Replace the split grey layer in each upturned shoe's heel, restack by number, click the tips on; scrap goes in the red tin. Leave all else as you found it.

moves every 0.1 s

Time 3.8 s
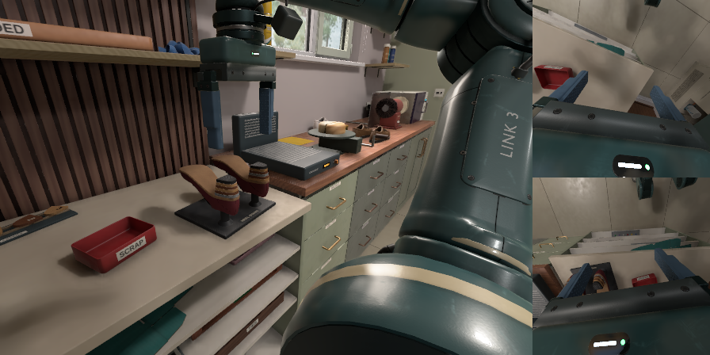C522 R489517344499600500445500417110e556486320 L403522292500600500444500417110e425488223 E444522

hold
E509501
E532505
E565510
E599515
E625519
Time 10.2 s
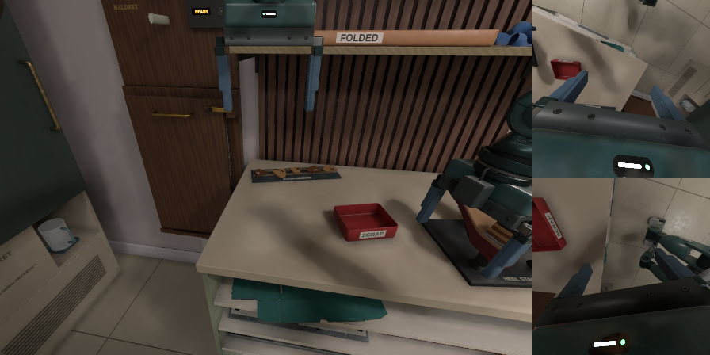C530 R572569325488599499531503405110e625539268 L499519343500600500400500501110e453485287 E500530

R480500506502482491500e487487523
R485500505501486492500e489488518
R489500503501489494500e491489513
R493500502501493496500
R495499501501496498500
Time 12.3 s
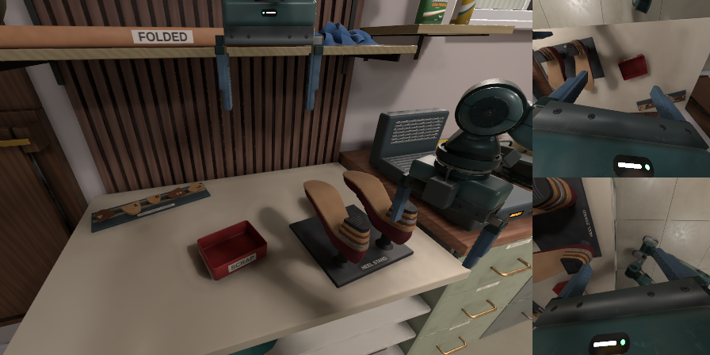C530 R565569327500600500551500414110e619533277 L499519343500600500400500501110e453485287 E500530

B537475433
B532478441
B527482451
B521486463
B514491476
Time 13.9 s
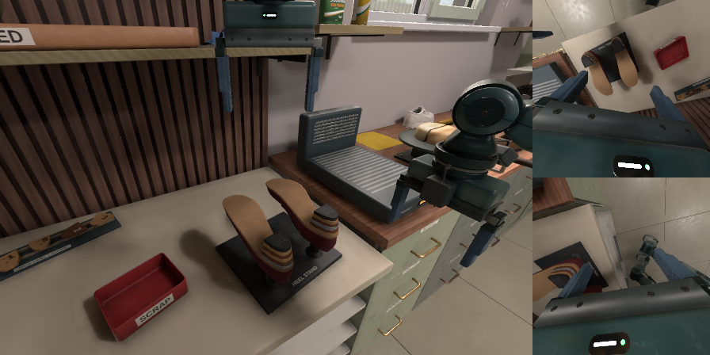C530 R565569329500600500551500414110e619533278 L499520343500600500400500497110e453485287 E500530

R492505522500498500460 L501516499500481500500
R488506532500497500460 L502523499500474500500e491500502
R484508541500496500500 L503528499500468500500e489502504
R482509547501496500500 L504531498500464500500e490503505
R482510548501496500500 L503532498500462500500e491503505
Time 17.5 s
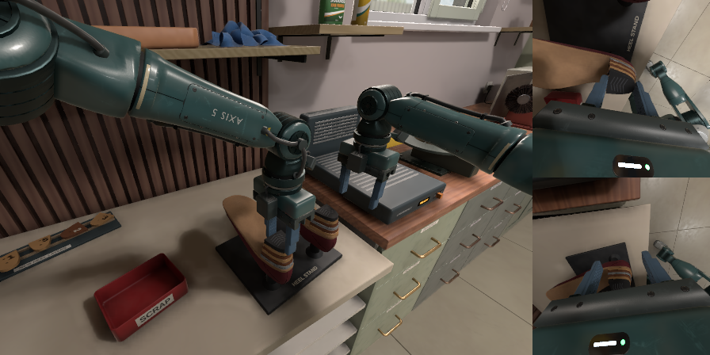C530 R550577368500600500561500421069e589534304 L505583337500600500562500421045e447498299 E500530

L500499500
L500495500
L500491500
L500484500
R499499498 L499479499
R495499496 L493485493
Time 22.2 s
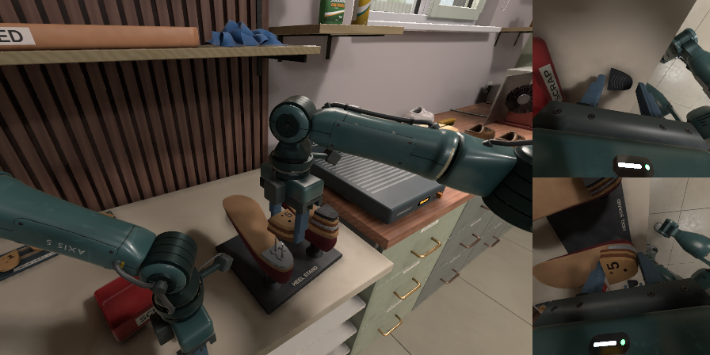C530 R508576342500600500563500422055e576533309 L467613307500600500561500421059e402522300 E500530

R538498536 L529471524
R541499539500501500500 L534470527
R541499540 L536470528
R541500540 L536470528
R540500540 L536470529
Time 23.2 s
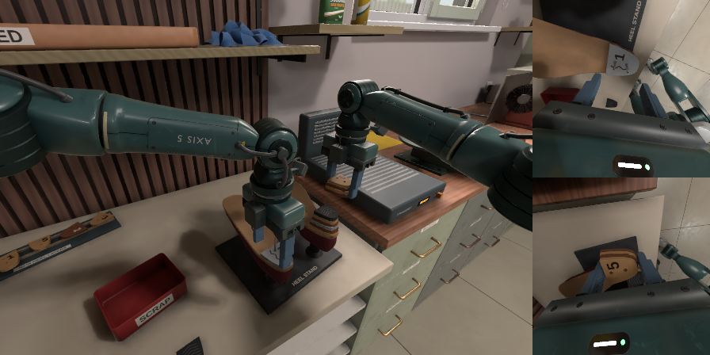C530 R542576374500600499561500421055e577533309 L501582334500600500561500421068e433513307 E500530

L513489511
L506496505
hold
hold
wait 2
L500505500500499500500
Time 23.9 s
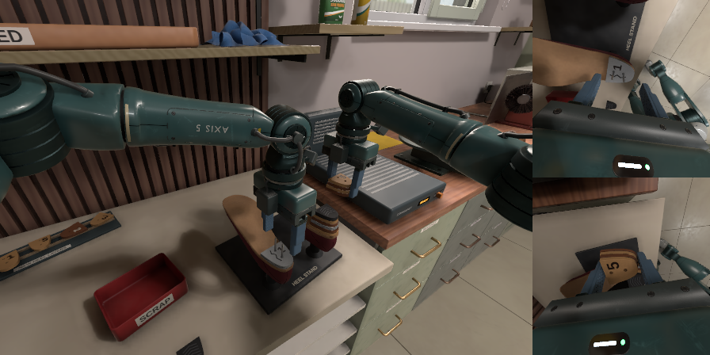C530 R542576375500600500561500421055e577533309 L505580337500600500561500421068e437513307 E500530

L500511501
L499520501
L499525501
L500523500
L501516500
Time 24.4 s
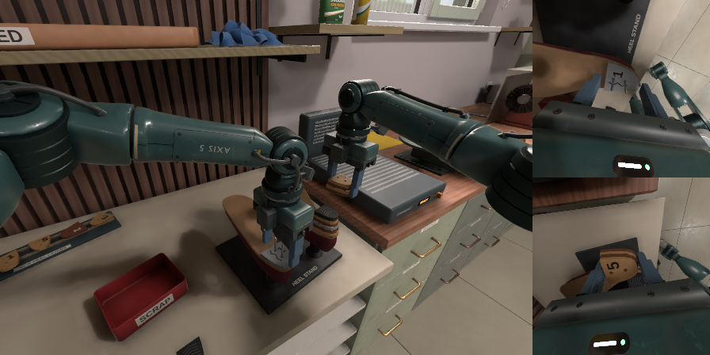C530 R542576375500600500561500421055e577533309 L505588337500600500562500421068e437518309 E500530

L500509500
hold
hold
hold
L500500500500500500484
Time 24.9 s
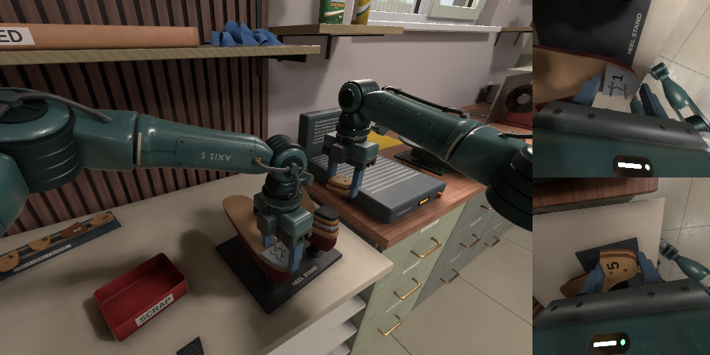C530 R542576375500600500561500421055e577533309 L505592337500600500562500421068e437519309 E500530

hold
hold
hold
L500496500
L500490500500500500492
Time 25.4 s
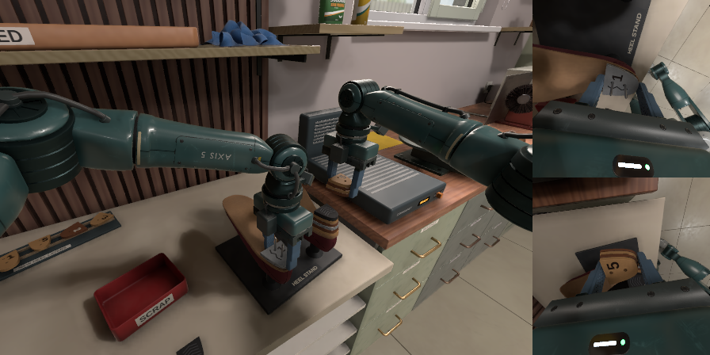C530 R542576375500600500561500421055e577533309 L505591337500600500562500421057e437519309 E500530

L500483500
L500477500
L500475500
L500477500
L492484500
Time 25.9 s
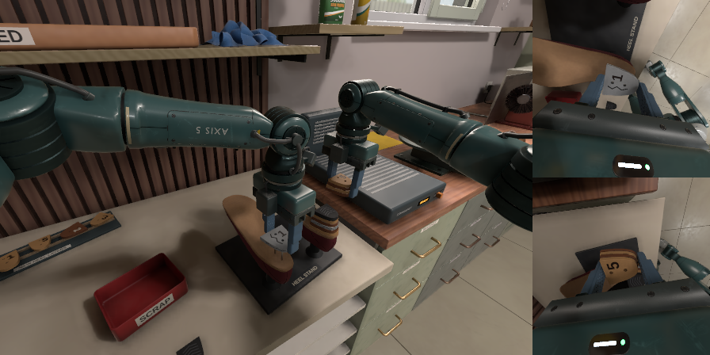C530 R542576375500600500561500421055e577533309 L504579337500600500562500421057e437514308 E500530

L481491499
L467499499
L455505498
L447511498e454500489
L445516498
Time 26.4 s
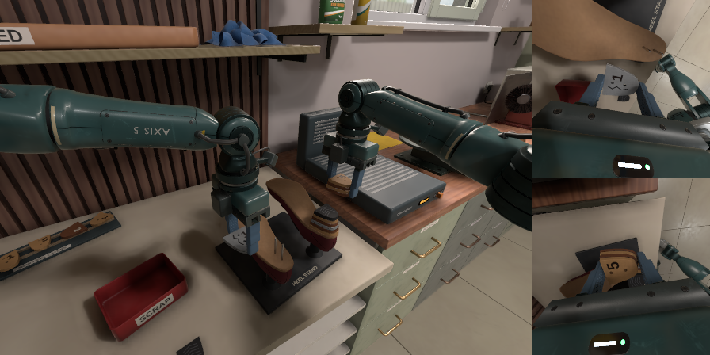C530 R542576375500600500561500421055e577533309 L487580337500600500562500421057e420513304 E500530

L447520498
L447523497
L448524498
L448525498
L448525498e465512480
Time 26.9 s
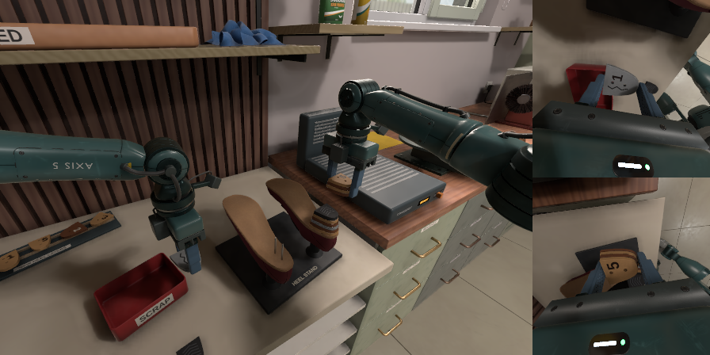C530 R542575375500600500561500421055e577533309 L456593336500600500562500421057e398519296 E500530

L448525498e467512478
L450523498e470513478
L454523498e474514479
L463518498e481510483
L474512499
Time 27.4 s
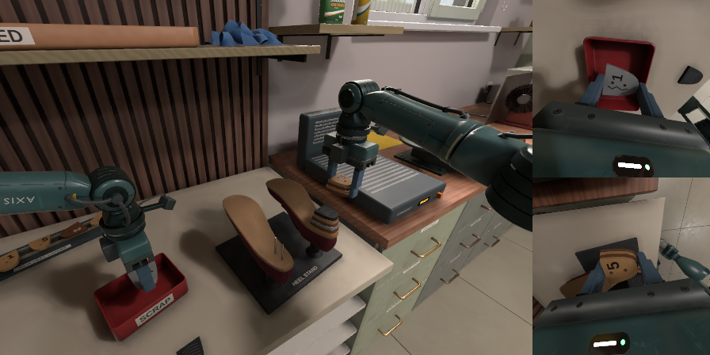C530 R542576375500600500561500421055e577533309 L434604335500600500562500421057e383526285 E500530

L486505500
hold
L499501500
hold
hold
L502504498
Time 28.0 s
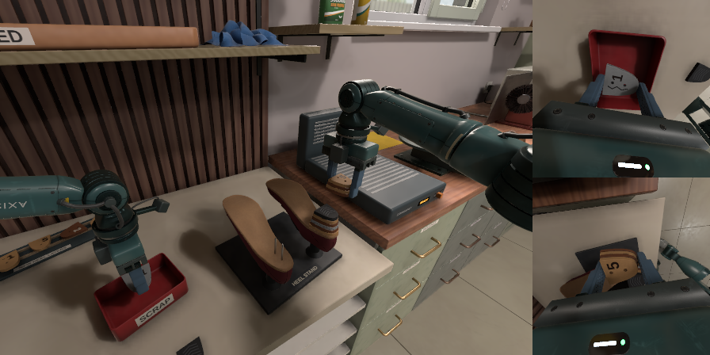C530 R542576375500600500561500421055e577533309 L431606335500600500562500421057e382527284 E500530

L503510497
L502521497
L501528499
L500526500
L500518500
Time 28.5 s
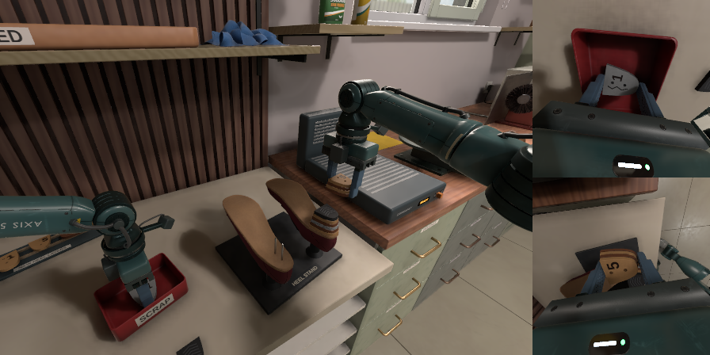C530 R542576375500600500561500421055e577533309 L432616334500600500562500421057e383531286 E500530

L499509500
L499504500500500500510
L500501500500500500508
hold
L500500500
L500499500
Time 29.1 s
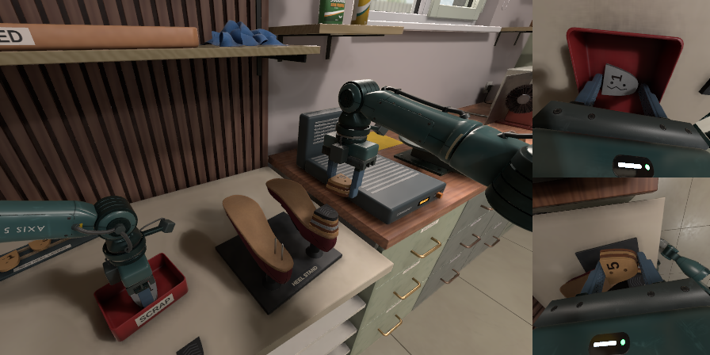C530 R542576375500600500561500421055e577533309 L432618334500600500562500421065e383532286 E500530

L500494500
L500486500
L500475500
L499468500e496485492
L493471499
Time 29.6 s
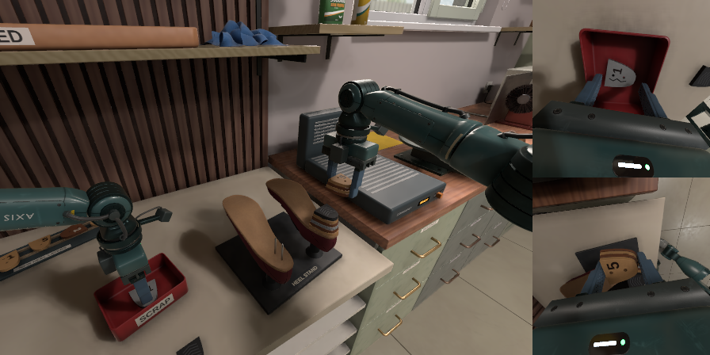C530 R542576375500600500561500421055e577533309 L432609334500600500562500421065e382528284 E500530

L483477496
L468482493
L455483491
R500499500 L447485489
L445486488
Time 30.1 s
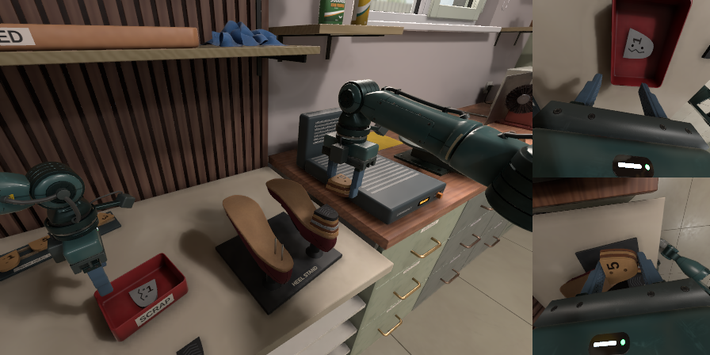C530 R542576375500600500561500421055e577533309 L414599330500600500562500421065e372528270 E500530

L444486488
L444485489
L443486488
L444486488
L444486489
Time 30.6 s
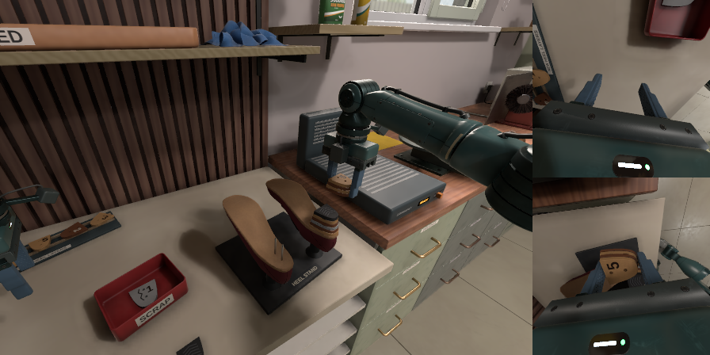C530 R542576375500600500561500421055e577533309 L385591324500600500562500421065e365535251 E500530

L444485489
L444486488
L444485488
L445486489
L445486489
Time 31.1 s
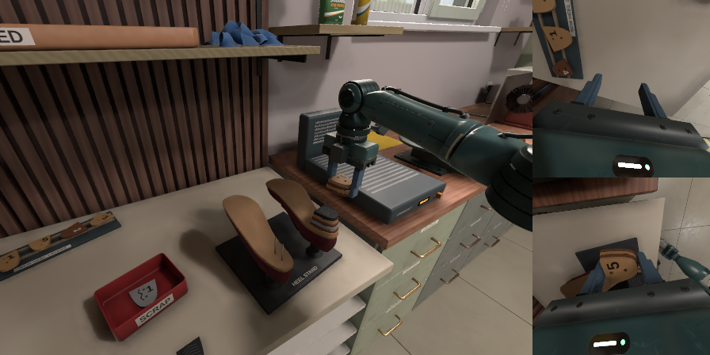C530 R542576375500600500561500421055e577533309 L355584318501600500562500421065e363538244 E500530

L444486489
L444485489
L447486490
L454488491
L466491494
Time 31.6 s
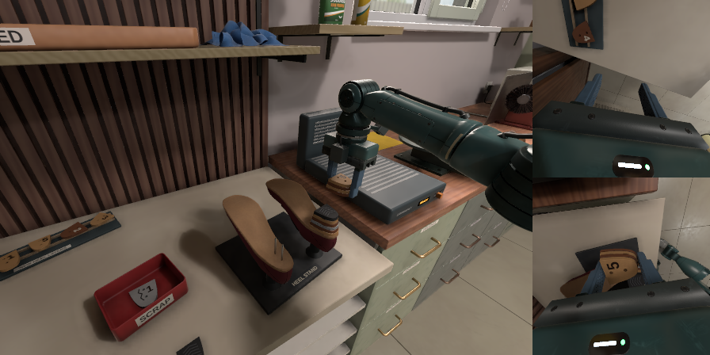C530 R542576375500600500561500421055e577533309 L328577312501600500562499421065e364536248 E500530

L478494496
L490497499
hold
hold
hold
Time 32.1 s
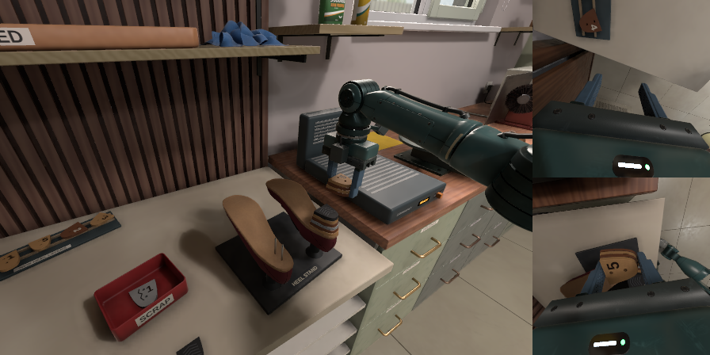C530 R542576375500600500561500421055e577533309 L322575311500600500562500421065e365534251 E500530

B498502497
B494507487
B487514473
B481522459
B476528448
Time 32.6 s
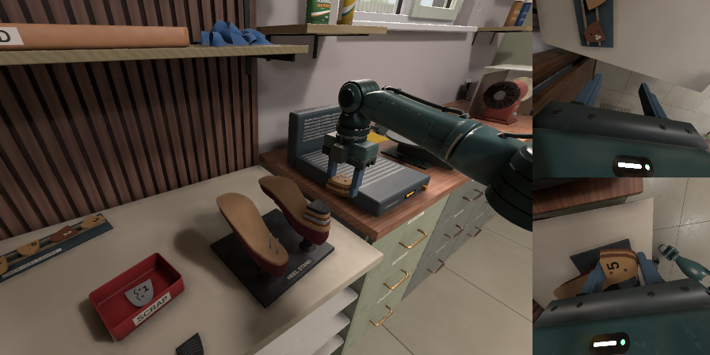C530 R542576375500600500561500421055e576533309 L322575311500600500562500421065e364534250 E500530

B472533439
B470536433
B469537431
B470536433
B472533438
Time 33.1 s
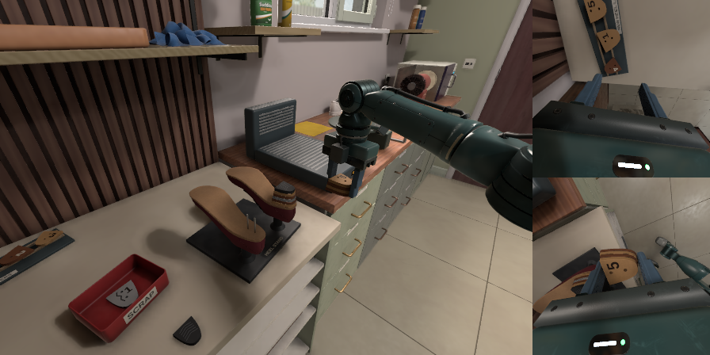C530 R542576375500600500561500421055e577533306 L322575311500600500562500421065e364534252 E500530

B475529445
B480523456
B486516470
B493508484
hold
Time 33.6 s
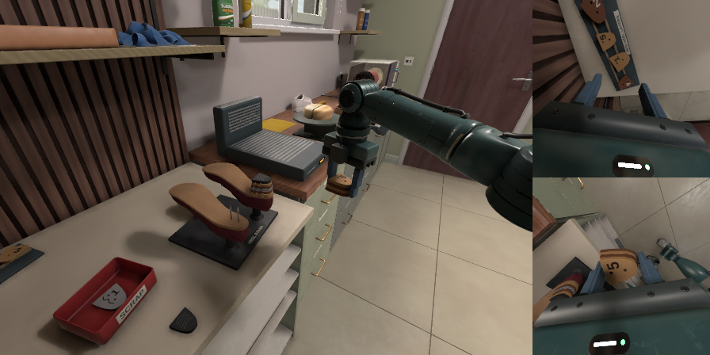C530 R542575375500600500561500421055e577533309 L322575311500600500562500421065e365534251 E500530

hold
hold
hold
hold
hold
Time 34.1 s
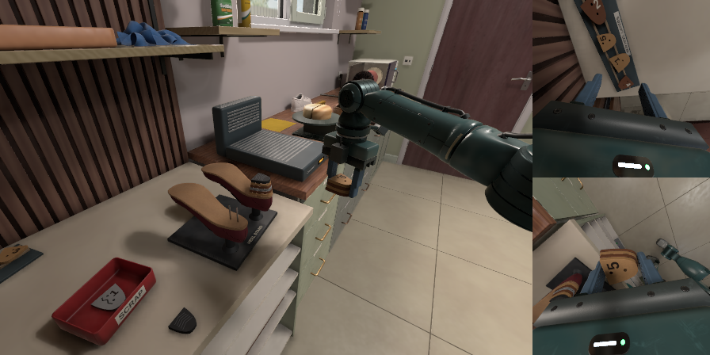C530 R542576375500600500561500421055e577533309 L322575311500600500562500421065e365534251 E500530

L500505500500496500500
L500512500500492500505
L500524500500484500500
L501534500500477500500
L501545500500469500500
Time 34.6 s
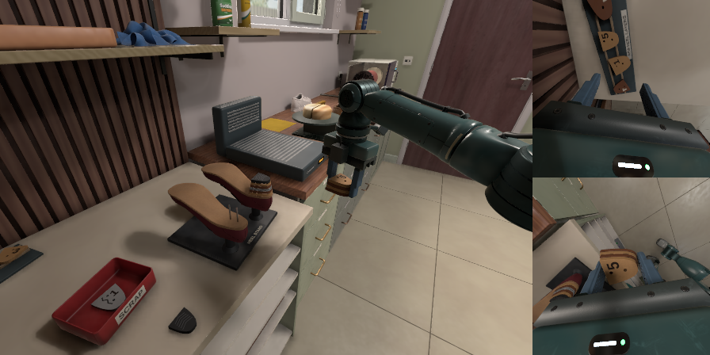C530 R542576375500600500561500421055e577533309 L323584311500600500577500436070e364536249 E500530

L500551500500465500500
L500548500500467500500
L500541500501472501500
L501528501501480501500
L501517500500487500500
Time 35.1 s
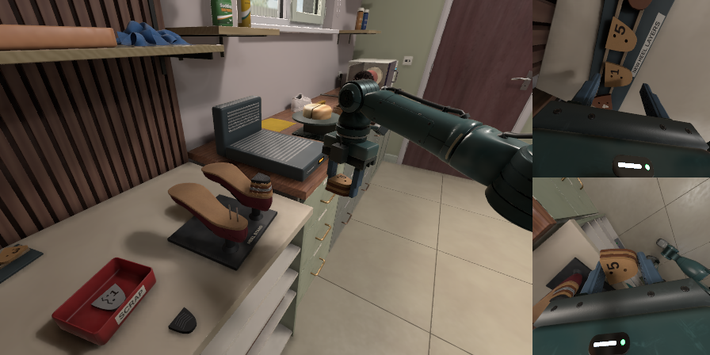C530 R542576375500600500561500421055e577533309 L323606311500600500599500483070e364540250 E500530

L500507500500494500500
hold
hold
L500500500
L500501500500500500497
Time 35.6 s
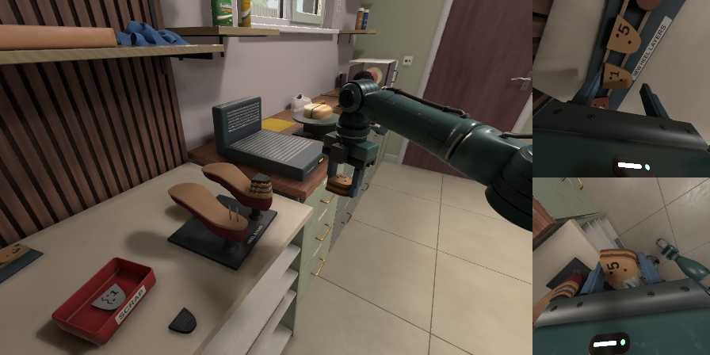C530 R542576375500600500561500421055e577533309 L323608311500600500599500488070e364540250 E500530

L499503499
L497506497
L497511497
L497516497500499500500
L498515498
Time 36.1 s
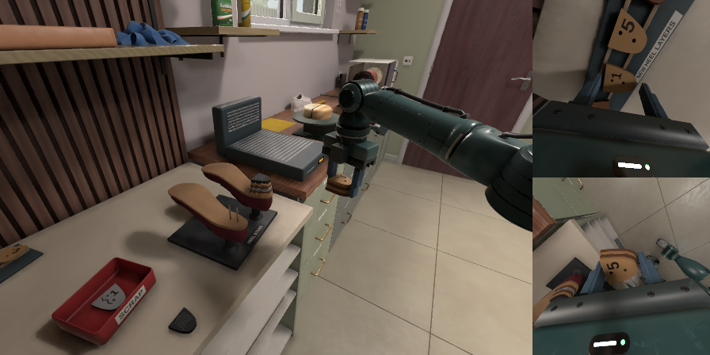C530 R542576375500600500561500421055e577533309 L322614310500600500599500489067e364541251 E500530

L499510499
L500505500
L500502500
L500501500
L500501500500500500485
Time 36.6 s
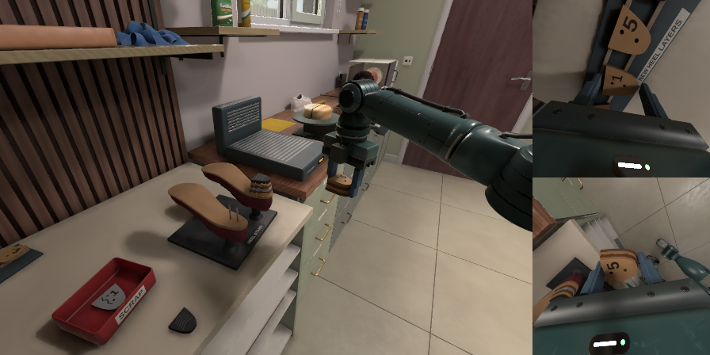C530 R542576375500600500561500421055e577533309 L321616310500600500599500490067e365542251 E500530

hold
hold
hold
L500499500
L500493500500500500492
L502487500
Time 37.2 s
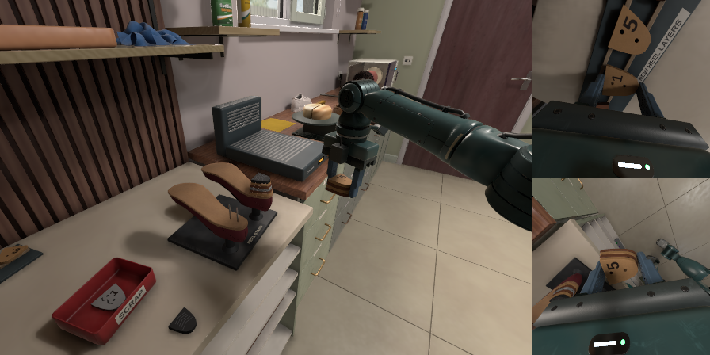C530 R542576375500600500561500421055e577533309 L321615310500600500599500490057e365542251 E500530

L509483501500502500500
L519482503500503500500
L535483505500505499500
L548485506500507499500
L556487507500509499500
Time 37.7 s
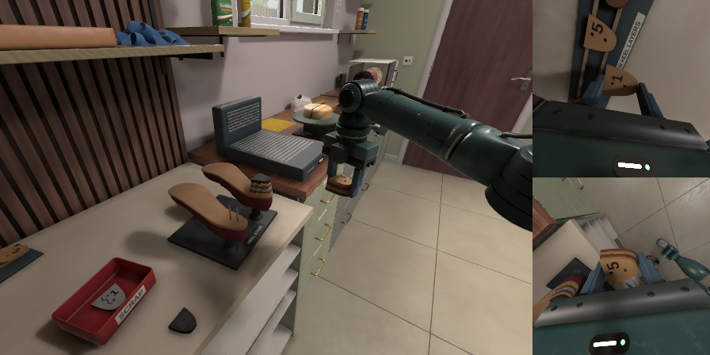C530 R542576375500600500561500421055e577533309 L335606312500600500598500482057e363541243 E500530

L558487507500509499500
L558487507500509499500
L558487507500509500500
L559488507500509499500
L559488507499509499500
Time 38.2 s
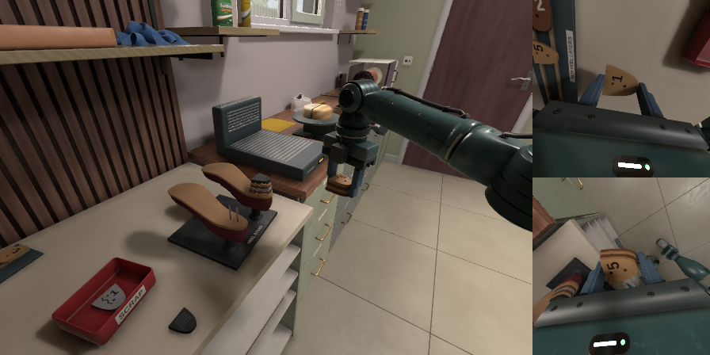C530 R542576375500600500561500421055e577533309 L364600315500600501594501467057e363541240 E500530

L559487508499509499500
Re499500500 L558487508500509499500e502492518
L558488507500509499500e504490521
L558487507500509500500e505488526
L557488507500509500500e507486529
